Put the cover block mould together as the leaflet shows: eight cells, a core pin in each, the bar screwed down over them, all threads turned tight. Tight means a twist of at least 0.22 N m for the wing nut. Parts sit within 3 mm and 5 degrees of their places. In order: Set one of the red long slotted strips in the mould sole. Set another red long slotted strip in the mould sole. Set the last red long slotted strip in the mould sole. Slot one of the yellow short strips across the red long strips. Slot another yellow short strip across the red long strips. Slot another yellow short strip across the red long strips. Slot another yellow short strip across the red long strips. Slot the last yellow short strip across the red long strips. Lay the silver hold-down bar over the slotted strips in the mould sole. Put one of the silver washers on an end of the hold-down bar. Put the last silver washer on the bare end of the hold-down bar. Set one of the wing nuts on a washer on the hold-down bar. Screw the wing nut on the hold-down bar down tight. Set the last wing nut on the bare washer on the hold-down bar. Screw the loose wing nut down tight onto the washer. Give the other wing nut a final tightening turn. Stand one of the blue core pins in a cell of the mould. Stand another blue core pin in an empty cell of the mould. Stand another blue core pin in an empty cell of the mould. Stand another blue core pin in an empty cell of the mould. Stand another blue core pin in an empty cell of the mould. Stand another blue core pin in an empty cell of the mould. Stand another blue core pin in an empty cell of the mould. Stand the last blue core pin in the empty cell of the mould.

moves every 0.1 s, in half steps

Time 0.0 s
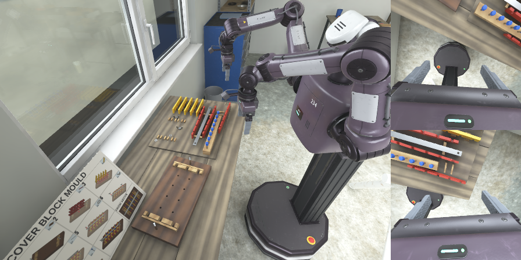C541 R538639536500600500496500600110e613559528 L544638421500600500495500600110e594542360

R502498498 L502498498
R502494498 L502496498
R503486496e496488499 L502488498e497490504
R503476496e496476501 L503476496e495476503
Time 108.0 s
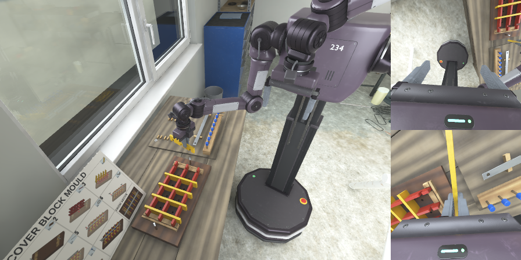C541 R479681431500600501561500579008e563639465 L563591379500600500420500560110e642495379

R524490397500470500500
R522492398500470500500
R520502410498472500500
R518514426498478500500
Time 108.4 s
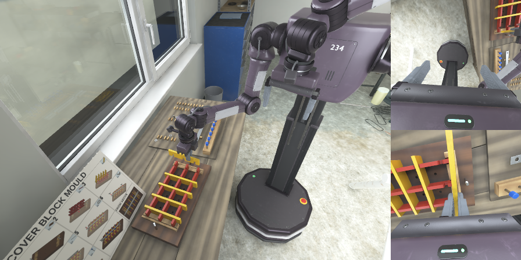C541 R484681409500600501542499591008e558638460 L563591379500600500420500560110e642495379

R514520452500486500500
R508520475500492500500
R504516490
R502510498
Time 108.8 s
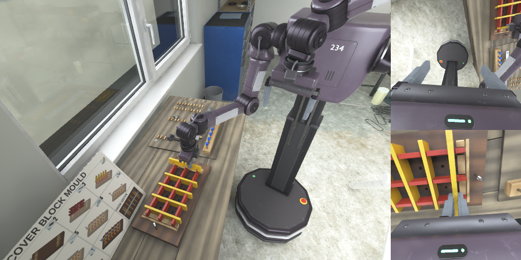C541 R485686404500600501537499593008e556637459 L563591379500600500420500560110e642495379

R502506500
hold
R502500500
hold
hold
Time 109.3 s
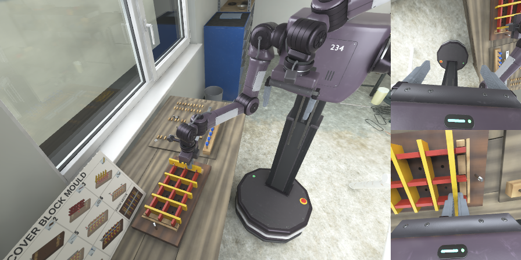C541 R485687404500600501538499593008e556637459 L563591379500600500420500560110e642495379

hold
hold
R504498503498500502500
R506502503
R504510503
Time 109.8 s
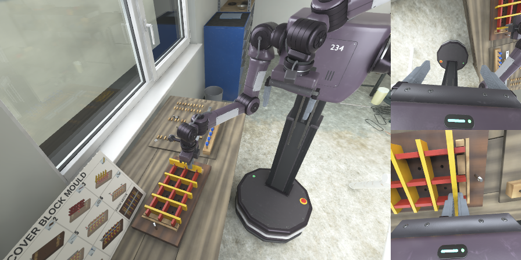C541 R485687404500600500538500593008e557637459 L563591379500600500420500560110e642495379

R502518500
R502522500
R502524500
R504524501
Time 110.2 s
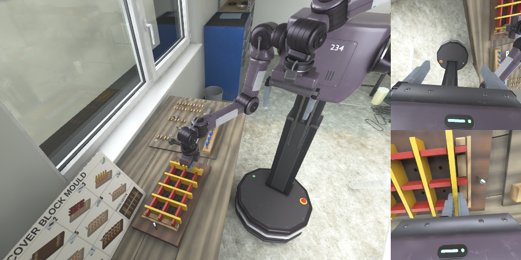C541 R485693404500600500538500593008e556638460 L563591379500600500420500560110e642495379

R504522501
R504518501
R502512500
R502504500
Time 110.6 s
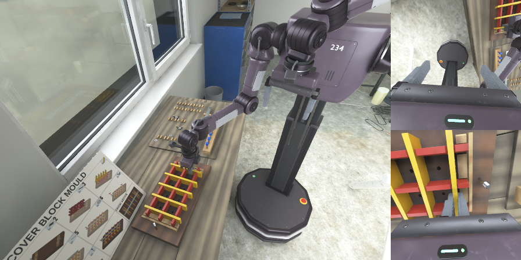C541 R485697404500600500538500593008e556638461 L563591379500600500420500560110e642495379

hold
hold
R502500500500498500512
hold
hold
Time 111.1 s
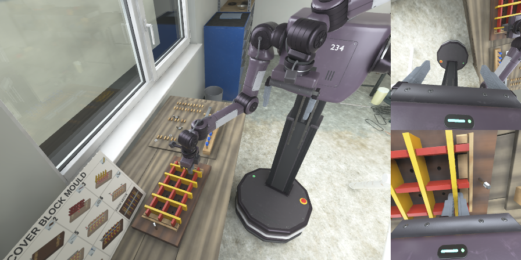C541 R485697404500600500537500593009e556637461 L564591379500600500420500560110e642495379

hold
hold
hold
R504494501
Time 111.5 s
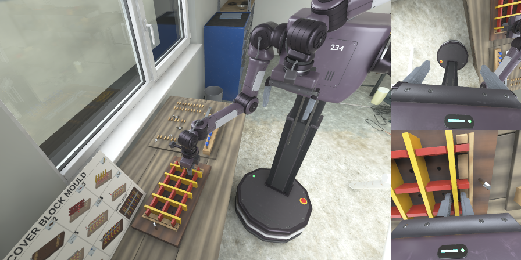C541 R485697404500600500537500593020e556638461 L563591379500600500420500560110e642495379

R504488501
R502480500
R502472500
R502474500
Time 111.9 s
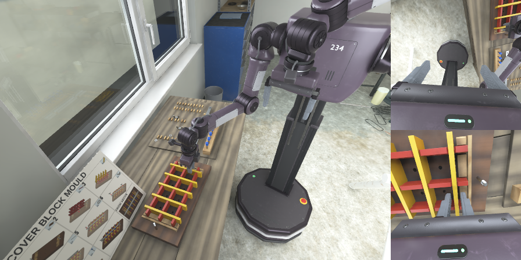C541 R485692404500600500537500593020e556638460 L563591379500600500420500560110e642495379

hold
hold
hold
hold
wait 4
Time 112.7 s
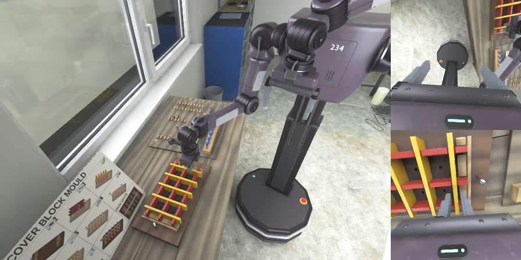C541 R485692404500600500537500593020e556638460 L563591379500600500420500560110e642495379

R504494503500502500514e486500498
R507472517500506500500e485500516
R512452538500512500500e492502539
R528452577498522500500e510506564
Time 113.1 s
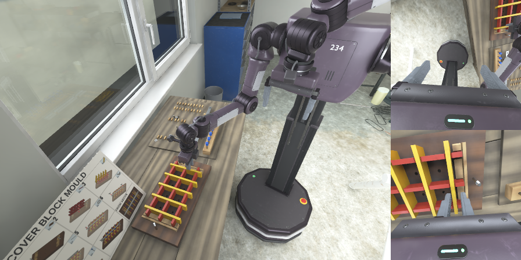C541 R484688408499600502541499591021e556638462 L563591379500600500420500560110e642495379

R541462610496532501500
R544484622496536501500
R531502612500532500500
R526510603500532498500
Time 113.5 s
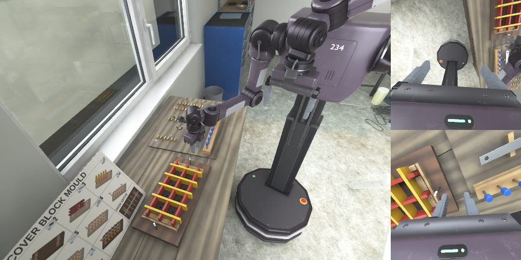C541 R491685433499600499562501578034e565639477 L564591380500600500420500560110e642495379

R525510601500532500500
R525510601502532500500
R524508603502532500500
R526506603500530500500
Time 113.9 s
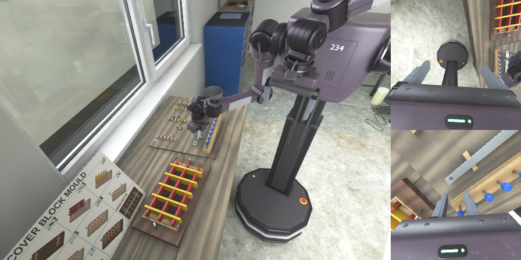C541 R496688455499600499579501561034e578638482 L563591379500600500420500560110e642495379

R526508603500530500500
R525508601502530498500
R525508601502530498500e522496489
R524508603502532500500e510500487
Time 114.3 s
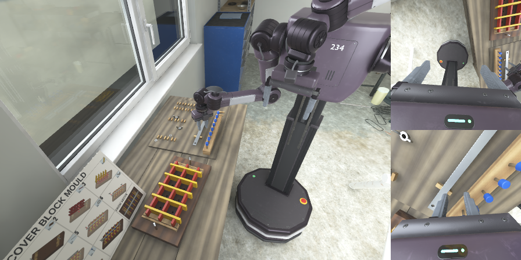C541 R502690478500600499591501541034e587636479 L564591379500600500420500560110e642495379

R525508601500530500500e498502490
R525508601500530500500e487504490
R523508601502530500500
R525508601502532500500
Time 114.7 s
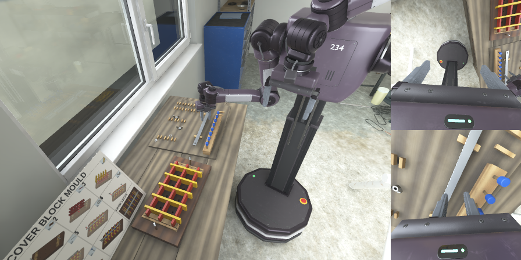C541 R506692500499600499598501518034e586637475 L563591379500600500420500560110e642495379

R525508601500532500500
R524508603500530500500
R522508603502530500500
R525508601502530500500
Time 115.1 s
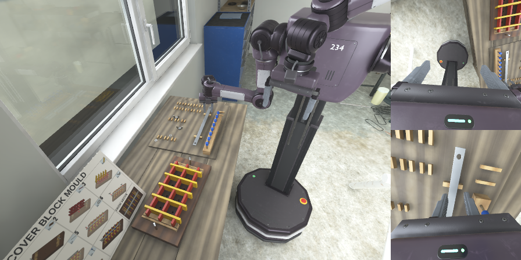C541 R511694523499600499600501494034e578639472 L563591379500600500420500560110e642495379

R525508599500530500500
R524506593500528500500
R520504580500524500500
R515502559502518498500
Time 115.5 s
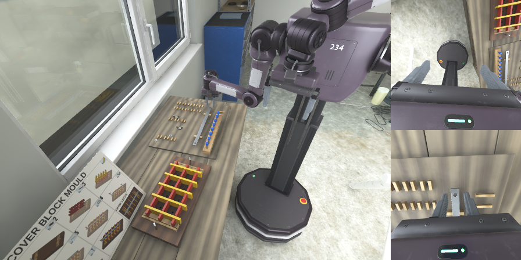C541 R516695542499600499597500474034e568639476 L563591379500600500420500560110e642495379

R510502538502512498500
R507500519
hold
hold
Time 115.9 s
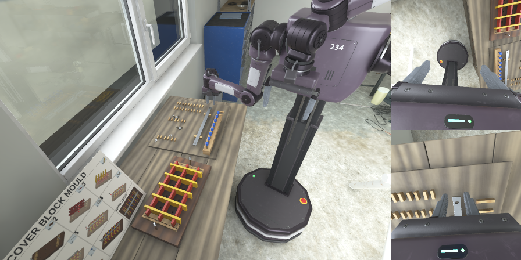C541 R516696546500600500596500471034e565639478 L563591379500600500420500560110e642495379

hold
hold
B506502500
B516506500
B527510500
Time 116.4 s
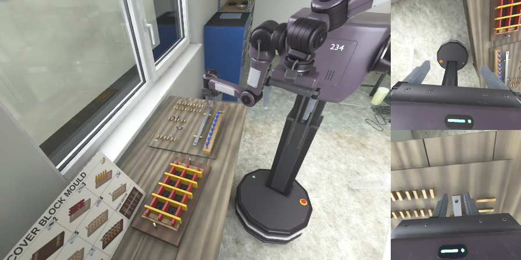C541 R516696544500600499596500471034e564639475 L563590378500600499420500560110e641495376

B536513500
B544516500
B549518500
B551518500
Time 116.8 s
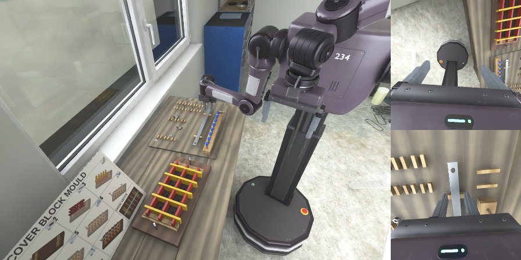C541 R510696524500600500596500471034e559639456 L557591357500600500420500560110e635495357

B549517500
B546516500
B540515500
B533512500
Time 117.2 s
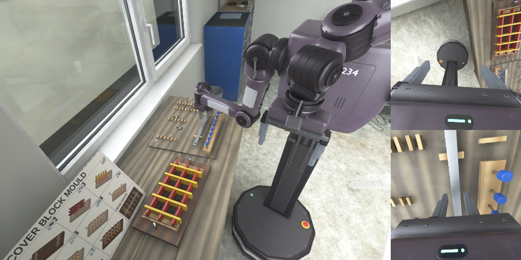C541 R503696503500600500596500471034e552639436 L550591336500600500420500560110e629495336

B523509500
B512504500
hold
hold
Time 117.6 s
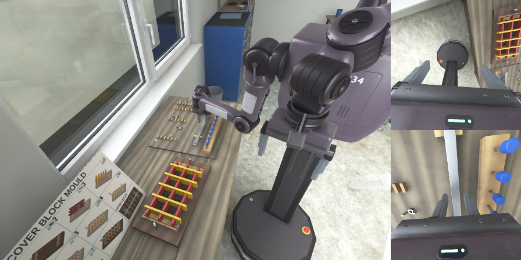C541 R502696496500600500596500471034e550639429 L549591329500600500420500560110e627495330

hold
hold
hold
hold
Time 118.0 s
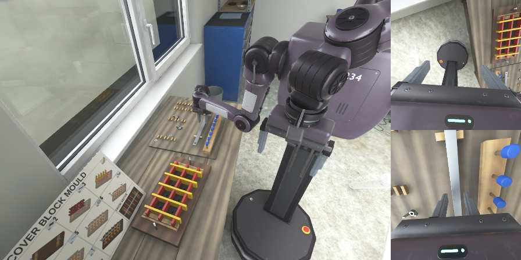C541 R502696497500600500596500471034e550639429 L549591330500600500420500560110e627495330

hold
hold
hold
hold
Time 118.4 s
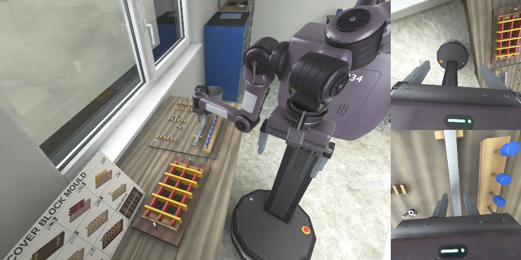C541 R502696496500600500596500471034e550639429 L548591330500600500420500560110e627495330

R503498505
R507500509
R505504509
R503510505
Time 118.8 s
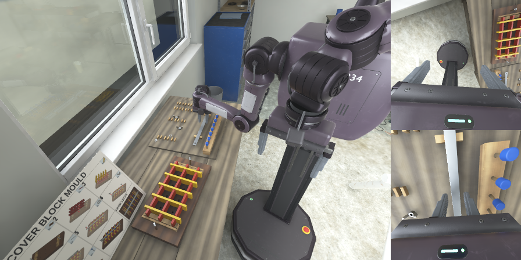C541 R502696498500600500596500471034e549639429 L548591330500600500420500560110e627495330

R502508502
R502506500
hold
hold
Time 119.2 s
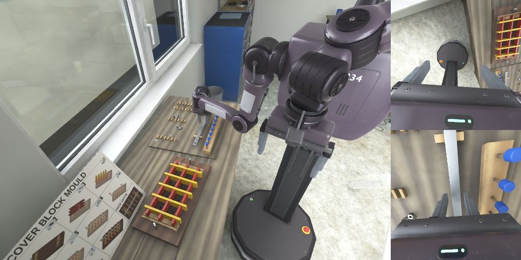C541 R502698498500600500596500471034e548639428 L548591330500600500420500560110e627495330

R502500500
hold
hold
hold
R502508500
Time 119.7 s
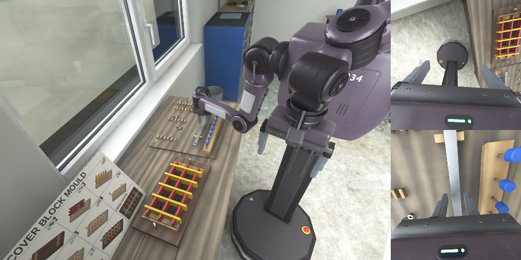C541 R502698498500600500596500471034e548639428 L548591330500600500420500560110e627495330

R502516498
R502512498
R504506501502502500500
hold
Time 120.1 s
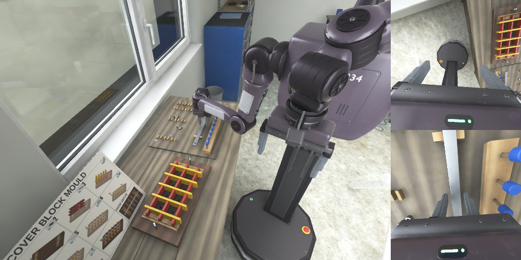C541 R502701498500600500596500471034e546639426 L548591330500600500420500560110e627495330

R502500498500500500500
hold
R502498500500500500466
hold
hold
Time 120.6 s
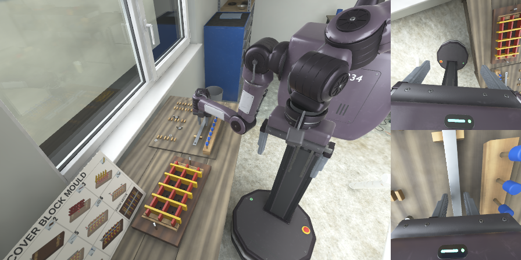C541 R502701498500600500596500470033e546639426 L548591330500600500420500560110e627495330

hold
hold
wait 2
R502494500
R502478498
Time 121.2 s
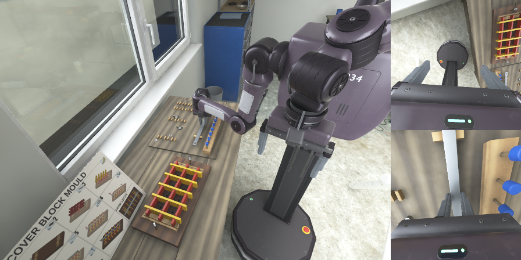C541 R502701498500600500596500470019e546639427 L548591330500600500420500560110e627495330

R501452496
R497436479
R489426454
R481440426
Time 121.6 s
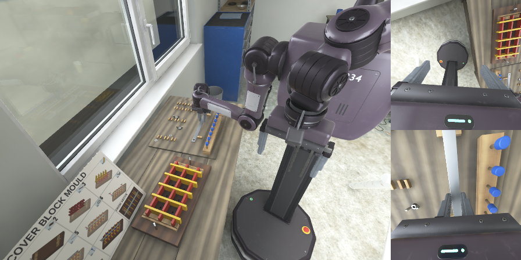C541 R500689493500600501595500470019e558638433 L548591330500600500420500560110e627495330

R474468405498502500500
R470488394
R468494394500502502500
R470494396500502502500
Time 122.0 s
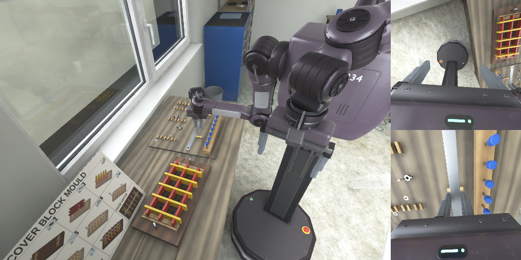C541 R494685470500600501595500469019e567637435 L548591330500600500420500560110e627495330

R472494396
R472494396498502500500
R470494396
R468496394500502502500e474498524
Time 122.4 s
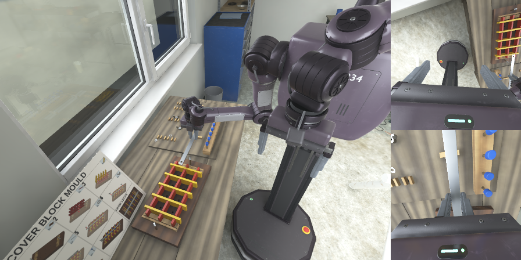C541 R487684447501600500594500467019e568636439 L549591330500600500420500560110e627495330

R468494394500502502500e464500523
R470494396e455502515
R470494396e446504508
R468492396498502502500e438504496
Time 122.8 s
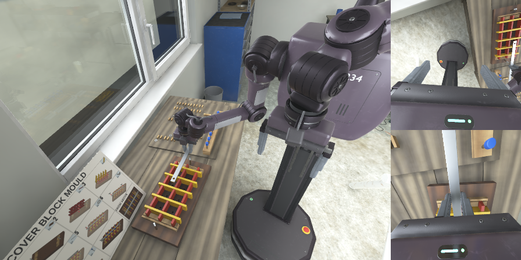C541 R480684424500600501594500466019e559636443 L548591330500600500420500560110e627495330

R468492396e433506486
R468492394500502502500
R468492394
R467492400500502500500
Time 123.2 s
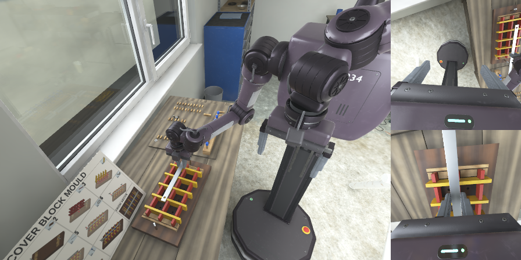C541 R474684400500600501593500464019e545636439 L548591330500600500420500560110e627495330

R470494406
R474498423
R481500442
R490502462498502502500
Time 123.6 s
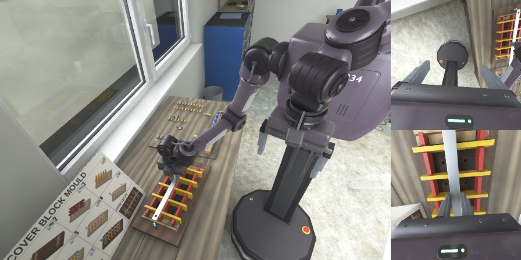C541 R468684383501600501593500463019e536637429 L548591330500600500420500560110e627495330

R495504479
R496504489500500502500
R499504494
hold
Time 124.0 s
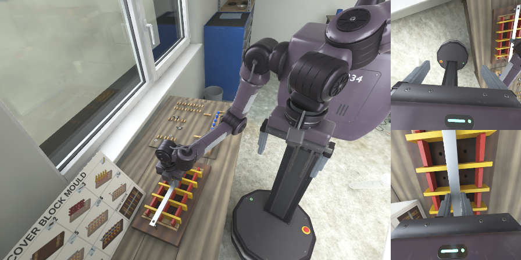C541 R467686380500600500593500463019e536637424 L548591330500600500420500560110e627495330

R502500500
hold
hold
hold
R502500500
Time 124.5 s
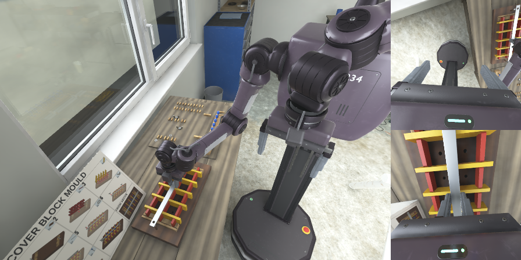C541 R467687380500600500593500463019e536637424 L548591330500600500420500560110e627495330

R502504500500502500500
R502504498
R502504498
R504506501
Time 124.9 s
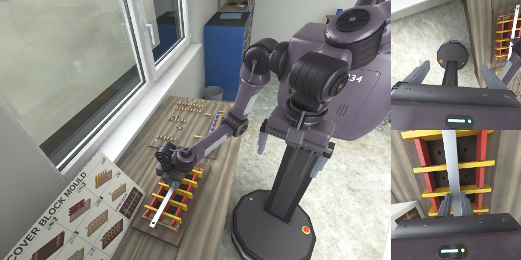C541 R467689379500600500593500462019e537637422 L548591330500600500420500560110e627495330

R504508503
R502508502
R502508500
R504508501
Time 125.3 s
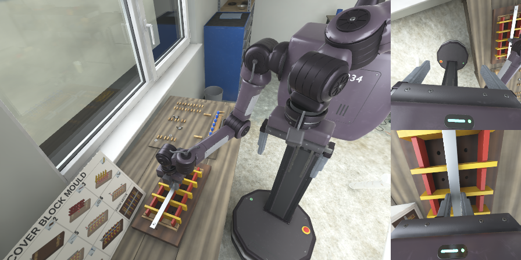C541 R467691380500600500593500462019e539638420 L548591330500600500420500560110e627495330

R502504500
R502500500
hold
hold
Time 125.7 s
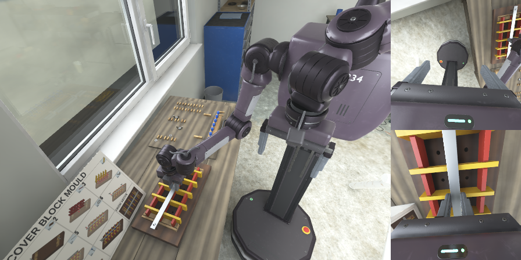C541 R467692379500600500593500462019e539638419 L549591330500600500420500560110e627495330

R504502501500500500510
hold
hold
hold
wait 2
